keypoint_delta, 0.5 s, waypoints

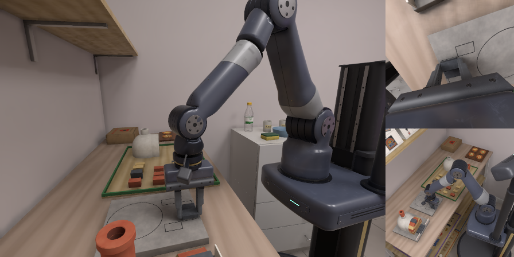R -13 299 403, 0 100 0, -97 0 -24, 39. Base. Camera 335, 0 22 98, 100 1 0

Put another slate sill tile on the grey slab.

R499504501513501502488501496 B500500500
